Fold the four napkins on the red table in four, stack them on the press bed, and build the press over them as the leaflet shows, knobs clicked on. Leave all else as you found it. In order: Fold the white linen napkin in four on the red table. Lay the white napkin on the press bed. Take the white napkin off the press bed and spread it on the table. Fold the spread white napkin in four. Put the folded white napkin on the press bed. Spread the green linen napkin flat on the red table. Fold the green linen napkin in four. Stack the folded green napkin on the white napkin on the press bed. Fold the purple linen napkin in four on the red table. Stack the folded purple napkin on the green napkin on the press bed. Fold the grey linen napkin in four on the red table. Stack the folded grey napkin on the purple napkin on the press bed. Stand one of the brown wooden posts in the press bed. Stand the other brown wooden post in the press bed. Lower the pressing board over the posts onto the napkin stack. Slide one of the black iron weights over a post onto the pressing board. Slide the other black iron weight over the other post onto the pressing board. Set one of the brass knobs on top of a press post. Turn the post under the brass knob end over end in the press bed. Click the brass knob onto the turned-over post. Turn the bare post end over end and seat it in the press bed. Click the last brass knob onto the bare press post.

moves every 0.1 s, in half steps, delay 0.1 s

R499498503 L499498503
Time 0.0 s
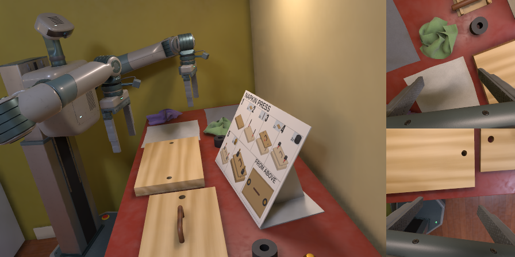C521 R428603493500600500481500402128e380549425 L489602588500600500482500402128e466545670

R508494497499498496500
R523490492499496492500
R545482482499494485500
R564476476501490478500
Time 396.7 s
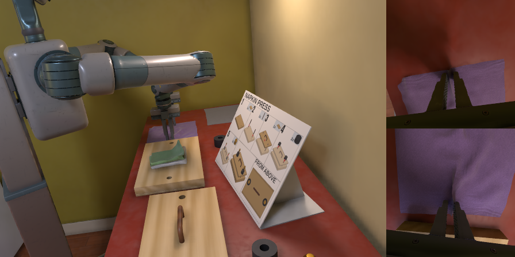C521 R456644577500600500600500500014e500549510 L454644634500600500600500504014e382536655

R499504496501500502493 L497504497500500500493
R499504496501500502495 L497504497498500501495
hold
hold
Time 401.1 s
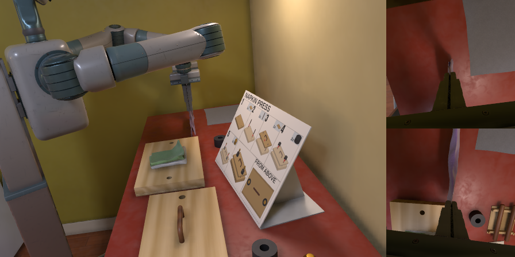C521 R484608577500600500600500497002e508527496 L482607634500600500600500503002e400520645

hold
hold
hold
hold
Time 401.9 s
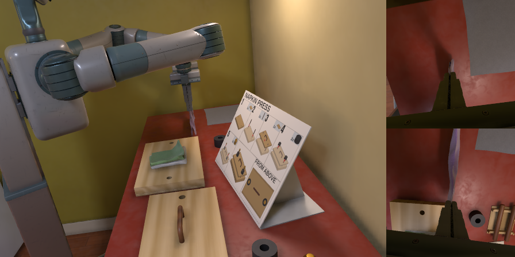C521 R484608577500600500600500497002e508527496 L482607634500600500600500503002e400520645

hold
R493504498 L490504497
R485512499499500498500 L484512497501498497500
R472520499501500496500 L473522496500498494500
R463526498500502494500 L465526495499498492500
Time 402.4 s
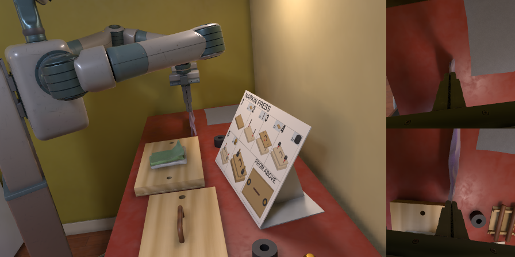C521 R483609577501600500600499497002e508527497 L481609634501600500600499503002e398520647

R457526498501502491500 L456528496499500490500
R454524497501502489500 L452524495501500489500
R454522497500502487500 L453522497501500489500
R452520495500502487500 L452518495500500487500
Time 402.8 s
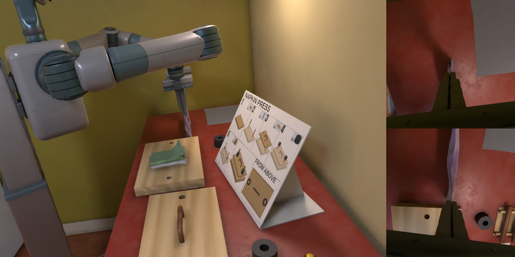C521 R475614577507600500600493496002e506528501 L473614633507600501600493504002e389522652

R452518495500502487500 L452518495500500487500
R452518495502502487500 L450516496499500485500
R452518495501502485500 L452518495499500485500
R452520495501502485500 L452518495499500485500e439510521
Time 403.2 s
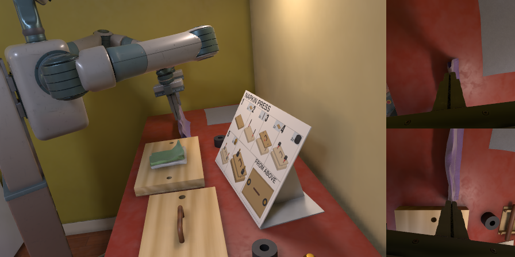C521 R468617576515599500599486495002e503529508 L465617633515599500599485504002e378524657

R454522495501504485500 L454522495501500485500
R454524497501504485500 L456522496501500485500
R456524496501504485500 L456524494501500485500
R456524496503504484500 L456524496501500485500
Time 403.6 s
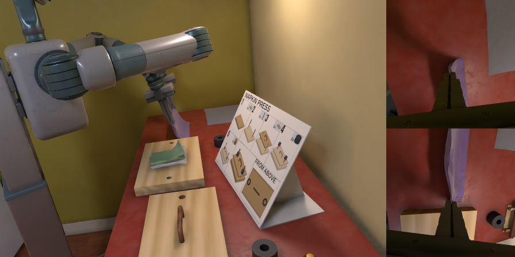C521 R460621576523597500597477492002e498530516 L458621633523597501597477504002e367526660

R456526496503504484500 L456526494501500485500
R456528496503506484500 L456528496500500483500
R458528495503506484500 L458528495500500483500
R458530495503504484500 L458530495500500483500
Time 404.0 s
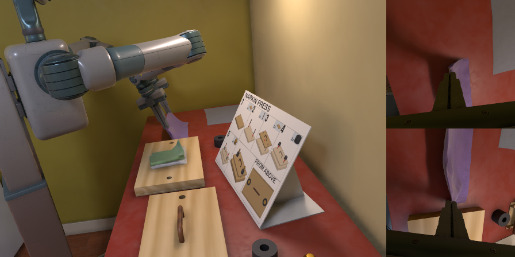C521 R453626576532595501594468489002e492533524 L451626633532595501595468504002e356531662

R460530495502504482500 L460530495500500483500
R463532496502504482500 L461532497500500483500
R463532496502506482500 L463532496500500483500
R463534496503506484500 L463532496500500483500
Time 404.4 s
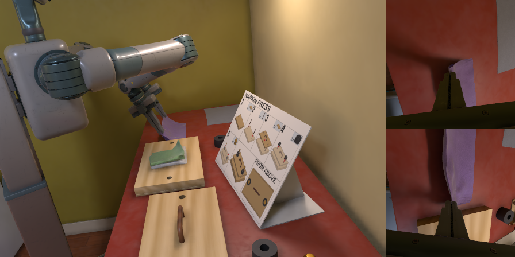C521 R447631576541591501590459486002e484537532 L445632633541591502591459504002e345536662

R463534496503506484500 L465532495500500483500
R465534497505506484500 L463532496500500483500
R467532497503504484500 L465532495501500485500
R469528496504504486500 L469530496502500487500
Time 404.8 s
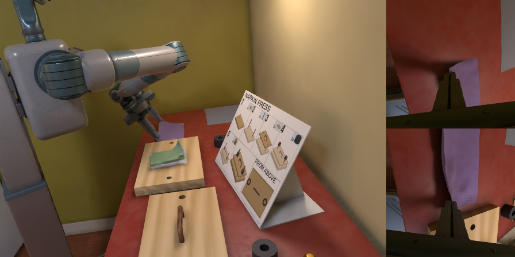C521 R441637576549587501586452482002e475543539 L439637632550587502587450504002e335542662

R473522496502504489500 L475524496501500489500
R480518496504504492500 L482518498501500491500
R490510497502502495500
L494502496
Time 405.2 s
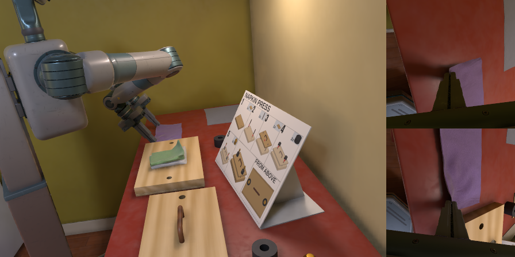C521 R437641575554584502583447480002e470546543 L435641632554584502584446503002e330545661

Le503494501
L499498496
L499498498
hold
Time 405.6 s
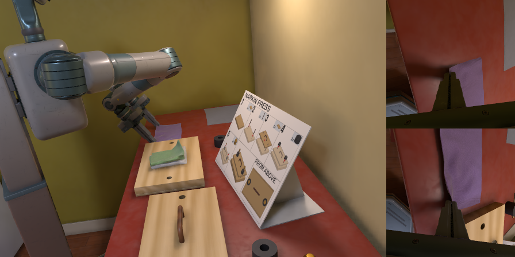C521 R437641575554584502583447480002e469546543 L435641632554584502584446503002e330545661

hold
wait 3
R497498497500500500512 L499496498500502500512
R495498498 L497496499
L497496499
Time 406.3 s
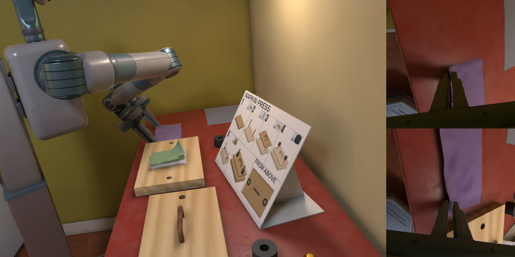C521 R437641575554584502583447480014e469546543 L435641632554584502584446503014e330544661

R497498497
hold
hold
R490498497499500503500 L490498497499500503500
R478498497500500506500 L480498496500500506500
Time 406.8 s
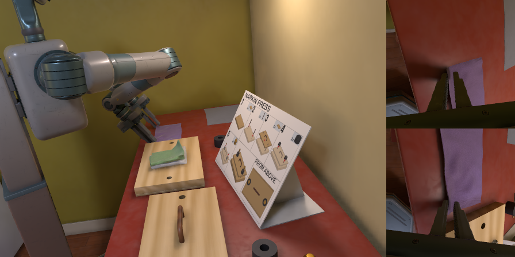C521 R436641575554584502583447480014e469546543 L434641632554584502584446503014e329544661

R467500497500500513500 L467498497500500513500
R462500494500500517503 L463498496500500517503
R471496495500500519500 L471496495498500520500
R482492496500502519505 L482492496498500520504
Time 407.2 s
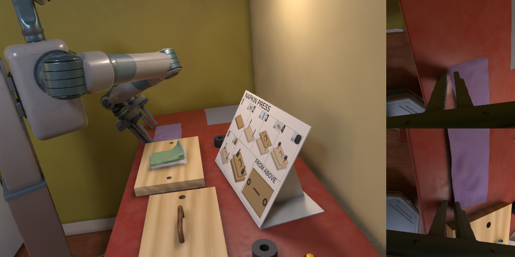C521 R431641575547588501587454481017e470547543 L429641632547588501588453503017e329542661

R492486496501502521500 L490486497501500521500
R497478497501502521504 L495478498501500521504
R497468499501502521500 L497468497501500521500
R497462499500504519503 L498462494498500520504
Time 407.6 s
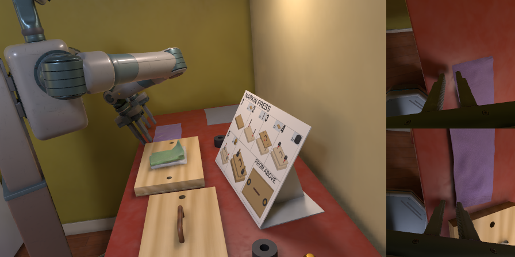C521 R430638575536593501591465479026e476546538 L428638632537593501593463503025e333538662

R499458498500504519500 L501456496498500518500e537462504
R503456497500502517500 L501456497500500517500e535466505
R505460496500502513500e524484479 L503460497501500515500e532470502
R505468496501502510500e521482482 L503468497499500511500
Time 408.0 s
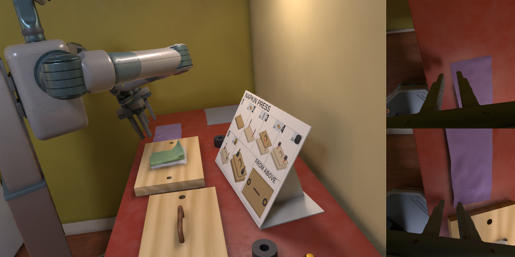C521 R430631575527596500594474478029e482542534 L428632632527596501596473503029e338533662

R501480497e511492490 L503480497500500506500
L501488497
hold
hold
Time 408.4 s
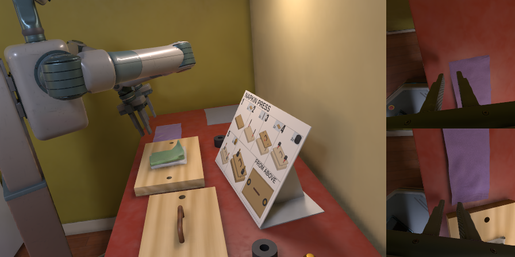C521 R430629575525597501594476477029e484541532 L429629632525597500597475503029e340531662

hold
R509494497499506503503 L501494497503508501503
R520490497498512507506 L503492497504516505506
R535484498498522511500 L506486498507526508500
R544480498498528513503 L508482497508534510503
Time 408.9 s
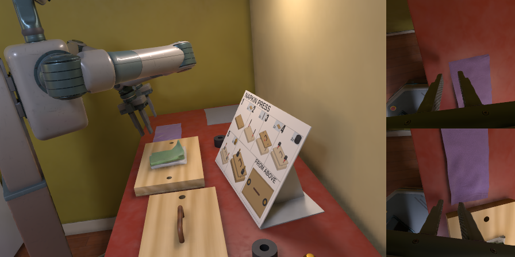C521 R432628575522597499594478474035e486541530 L429629632523597500597477498035e342530662

R548478498497532516500 L508480497508540510500
R546478499498532518504 L507482496508542512503
R546480499498534518500 L504484494508542512500e539476497
R544482500498534518503 L507484496510542511504
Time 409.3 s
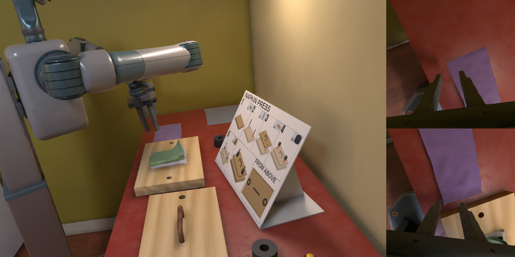C521 R440625575513599494589486457042e493541522 L430626632517598500595483476041e347527662

R542484500498534518500 L507484496510542511500
R540486501497534516503 L506486494508542512503
R539488502497534516500 L506488494508542512500
R536490500497534516500 L506490494508542512500
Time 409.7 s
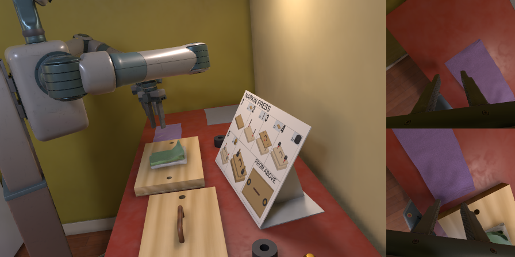C521 R447623576501600491580494441048e498542515 L431624631511599502588491453048e353524662

R535492503497534516500 L506492494510542511500
R533494503497534516504 L506494494510544509503
R531498504497536516500 L507496491506544504500e530490494
R534500505496538514500 L507498491504544501500
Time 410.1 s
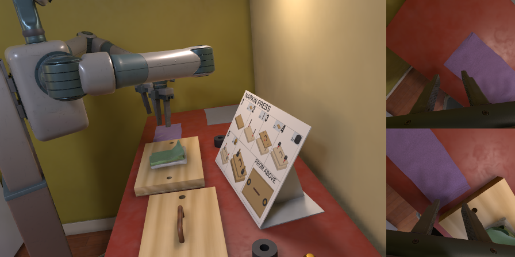C521 R453622576490599490568499426052e502545509 L433623631506600505573499432051e358522661

R532500508496538512500 L509500489502544499500
R532502508496540512500 L508500487503544497500
R531502510496540512500 L509500484501544497500
R530504513496540512503 L509500482501544496503
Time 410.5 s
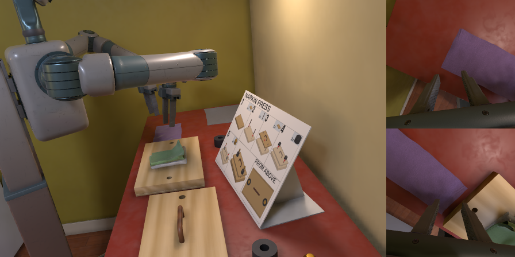C521 R459622578481598491549501413052e503547505 L434623629508600505554500416051e359522661

R527504516494538513500 L508500480501544497500
R523506517494538513500 L507502478503544497500
R518506521496538512500 L507502477503544497500e511498501
R512506523495538510500 L505502473501544497500e516498497
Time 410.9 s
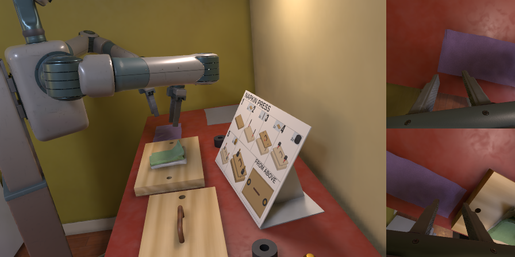C521 R463623581471596492529501404055e504550504 L436624626510599503531500405054e360522661

R504508530496532508500 L505504465501536497500e518498498
R498512537498524505500 L503508459501526497500e524504496
R495512553501516502500 L504510444499518498500
R491516567500512500500 L504514431500514500500
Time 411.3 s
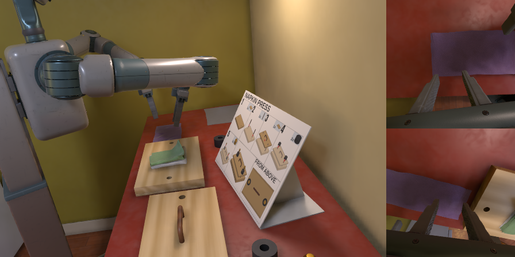C521 R464625587466594496511500401055e501552507 L437625621512599502511500401054e364522660

R488518576502510499500 L503516423500510500500
R484516577502508499500 L503516423500508500500
R485514567502508499500 L502516432500506500500
R486510551 L500510445500506500500
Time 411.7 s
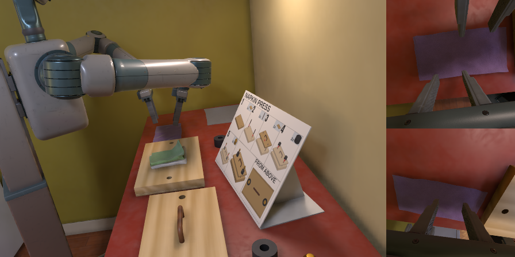C521 R462628599465594498506500400055e494554518 L437628609512599501505500400054e372524658

R491506530 L500506464
hold
hold
hold
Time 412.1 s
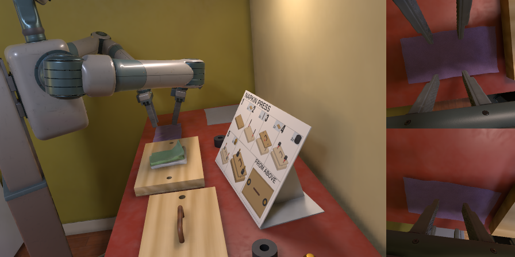C521 R461629605466594498504500400055e491555521 L437629604512599501503500400054e376525657

hold
hold
R501500496501500496500 L499502498499500496500
R501504497499500492500 L501506497499500492500
R501510497500502487500 L506512498500500487500
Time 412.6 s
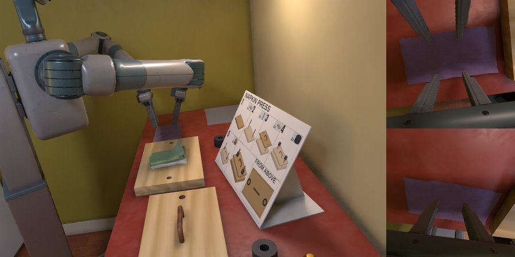C521 R461630605467595499504500400055e491554521 L438630604514599500503500400054e374526658

R501514497500502483500 L508518497500500483500e485520505
R503520497502500480500 L508522497502500480500e481528507
R505524496502500480500 L506524498502500480500
R503528497501500485500 L505528496500500483500
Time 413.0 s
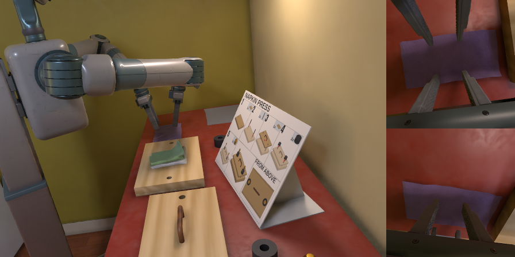C521 R462633605477597499504500400055e491553522 L439633604524597501503500400054e371530659

R501528497500500487500 L503530497500500487500
R501530497 L501530497
R499530498501500496500 L501530497
R501528496 L499526498
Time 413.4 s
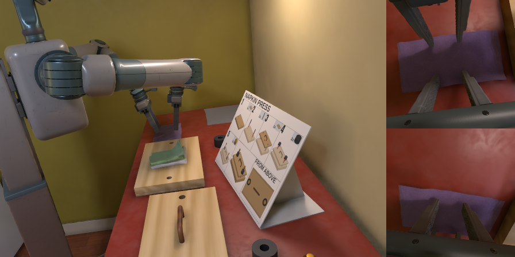C521 R462638605483598499503500400055e490555523 L439639604529596501503500400054e369536659

R501522496 L499522496
hold
hold
R499500498 L499500498
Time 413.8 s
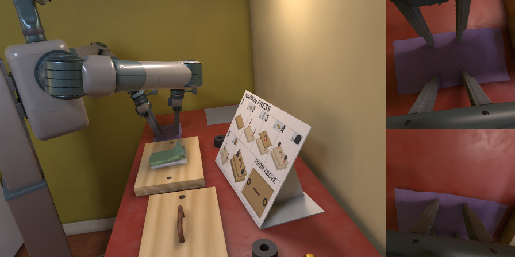C521 R462641604483598499503500400055e489557523 L439642604529596501503500400054e370538659

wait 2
R499500496
R499502496 L499502498
R499504496 L499504498
R499506498 L499506498
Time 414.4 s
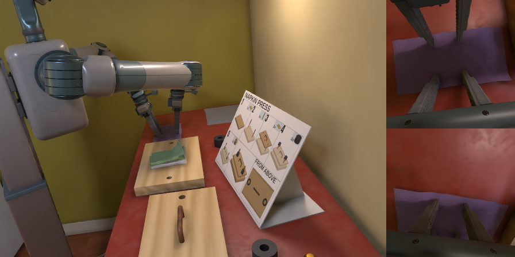C521 R462642604483599499503500400055e489557523 L439642604529596501503500400054e370539659

R499506498 L499508498
R499508498 L499508498
R499508498 L499508496
R499508498 L499508496
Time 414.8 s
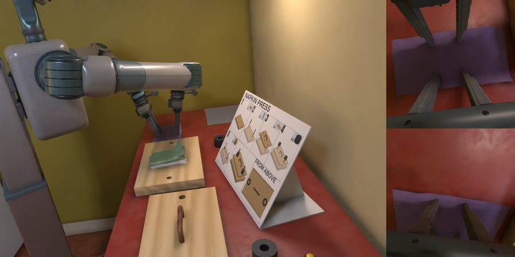C521 R462643605483599499503500400055e489558523 L440643604529596501503500400054e370539659

R499510496500500500494 L499506496500500500495
hold
R499508496 L499506498
R499506496
R499506496500500500495 L499504498500500500495
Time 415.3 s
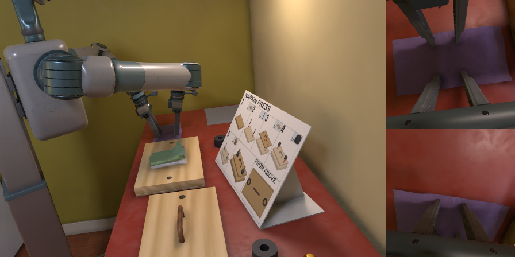C521 R462643605483599500503500400049e488558523 L440643604529596501503500400049e370540659

hold
hold
hold
R499504496501500502495 L499504498500500500495
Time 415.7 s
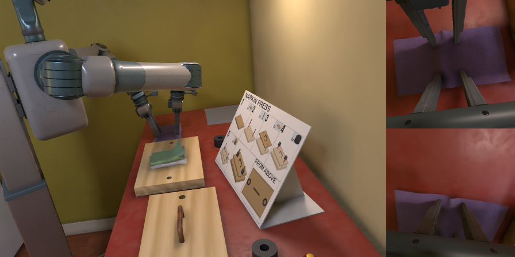C521 R462643605483599500503500400044e489558523 L440643604530596501503500400044e370540659

hold
hold
R499506496
R499506496500500500494 L497506499500500500494
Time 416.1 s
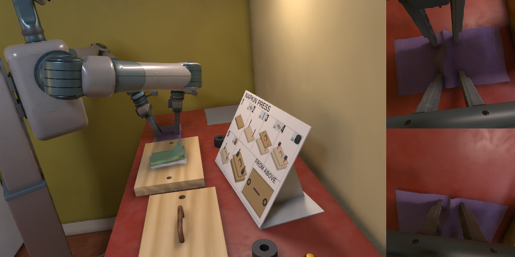C521 R462643605483598500503501400039e489558523 L440643604530596501503500400039e370540659

hold
L497504499
hold
R499504496498500501495 L499504498501498502495
